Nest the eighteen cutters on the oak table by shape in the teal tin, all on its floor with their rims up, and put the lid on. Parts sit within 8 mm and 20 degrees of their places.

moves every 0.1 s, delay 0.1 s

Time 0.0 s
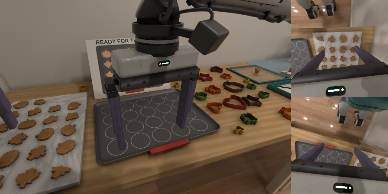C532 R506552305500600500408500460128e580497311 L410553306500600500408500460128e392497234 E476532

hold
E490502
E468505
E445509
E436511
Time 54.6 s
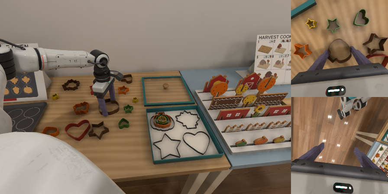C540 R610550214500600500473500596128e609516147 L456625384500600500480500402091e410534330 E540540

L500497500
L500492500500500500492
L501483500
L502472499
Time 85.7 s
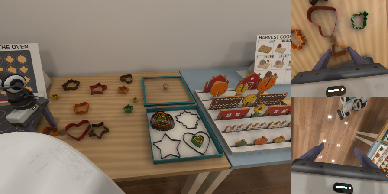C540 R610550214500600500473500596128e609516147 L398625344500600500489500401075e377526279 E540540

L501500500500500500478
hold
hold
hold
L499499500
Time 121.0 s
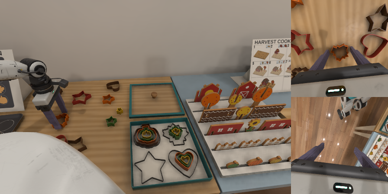C540 R610549214500600500473500596128e609516147 L405624363500600500515500401089e383528297 E540540

hold
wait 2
L500500500500500500478
hold
hold
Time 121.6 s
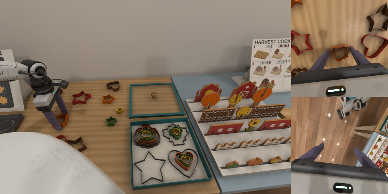C540 R610549214500600500473500596128e609516147 L405625363500600500515500401089e383528297 E540540

hold
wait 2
L500497500500500500492
L500493500
L501485500
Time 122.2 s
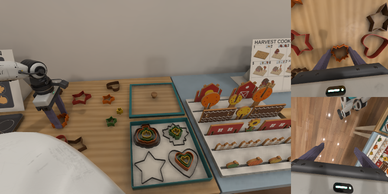C540 R610549214500600500473500596128e609516147 L405625363500600500515500401073e383528297 E540540

L501474500500501500500
L508469499500505500500
L520472496500512500500e498503496
L535481494500520500500e501504503
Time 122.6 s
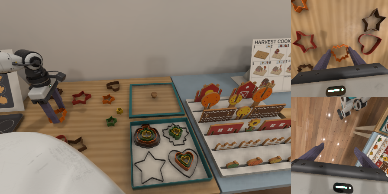C540 R610549214500600500473500596128e609516147 L406614362500600500511500401073e382526295 E540540

L549491493499528500500e506503514
L558498491499533500500e509505521
L562500490500535500500e512508525
L562500490500536499500
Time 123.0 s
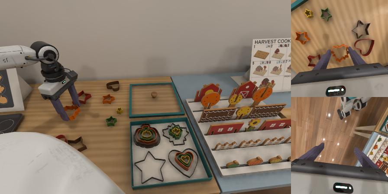C540 R610549214500600500473500596128e609516147 L426609359500600500471500404073e383528299 E540540

L561501490499536499500
L562501490499535499500
L562500490500535500500
L561500490500535500500
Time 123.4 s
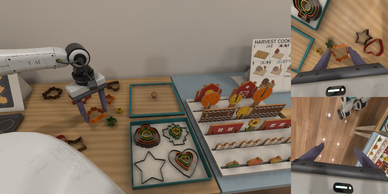C540 R610549214500600500473500596128e609516147 L454609355500600500425500434073e392532313 E540540

L561500490500535499500
L562500490500535499500e544511534
L562500490500535499500
L561500491500535499500
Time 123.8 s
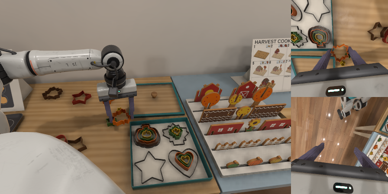C540 R610549214500600500473500596128e609516147 L481609350500600499402500483073e410539329 E540540

L561500490500535499500
L562499490501536500500
L562499490501536500500
L558500491500533499500
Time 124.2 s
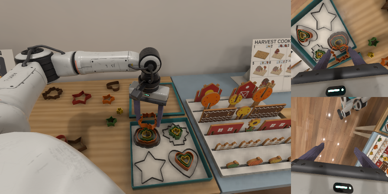C540 R610549214500600500473500596128e609516147 L509609346500600500407500537073e434543340 E540540

L552501491500530499500
L540506493500524499500
L524513496500514499500
L510516499500506499500
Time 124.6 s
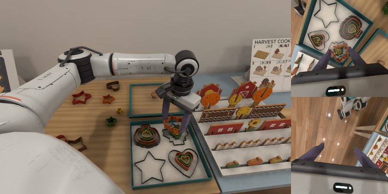C540 R610549214500600500473500596128e609516147 L531610342499600499433500574073e457545342 E540540

L503512500
L500507500
hold
hold
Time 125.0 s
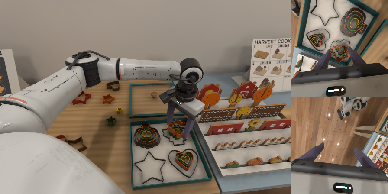C540 R610549214500600500473500596128e609516147 L534615341500600499437500578073e459547341 E540540

hold
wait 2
L499502502
L498503503
L498506502
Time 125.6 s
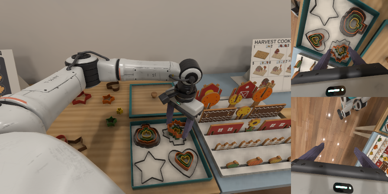C540 R610549214500600500473500596128e609516147 L534616342500600499437500578073e459547341 E540540

L499508501
L500510500
L501511500
L500511500
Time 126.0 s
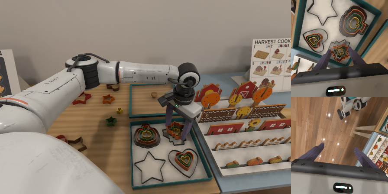C540 R610549214500600500473500596128e609516147 L533620342500600499437500578073e458549341 E540540

L500509500
L500507500
L500505500
hold
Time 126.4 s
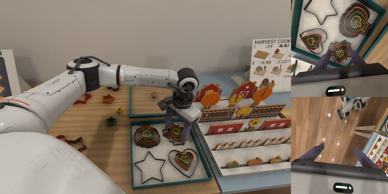C540 R610549214500600500473500596128e609516147 L533624342500600499437500578073e459550341 E540540

hold
L500501500500499500540
L500501500500499500540
L500501500500500500540
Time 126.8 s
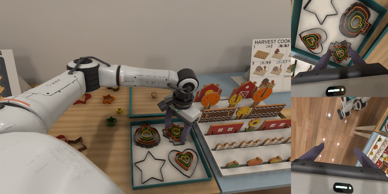C540 R610549214500600500473500596128e609516147 L533624342500600500436500577073e459551341 E540540

L500501500500501500540
hold
hold
L500499500
L500495500
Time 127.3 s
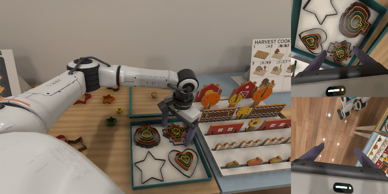C540 R610549214500600500473500596128e609516147 L533624342500600500437500578113e459551341 E540540

L500489500e500491502
L499479500500499500500
L496472502
L487474506501496501500
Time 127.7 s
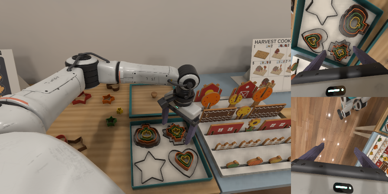C540 R610549214500600500473500596128e609516147 L533619342500600500437500577114e458547341 E540540

L474482511501493502500
L459491518502489502500
L448497523504486502500
L442500525504484502500
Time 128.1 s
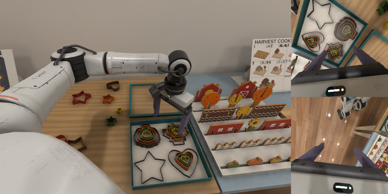C540 R610549214500600500473500596128e609516147 L522610347498600502429497570114e448543342 E540540

L441501525504484502500
L441501526504484503500
L441500526504484503500
L442500525505484502500
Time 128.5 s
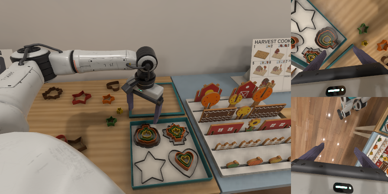C540 R610549214500600500473500596128e609516147 L496611359494600508414491550114e427541338 E540540

L442500526505484501500
L441500526505485501500
L441500526506485501500
L441500525506484501500
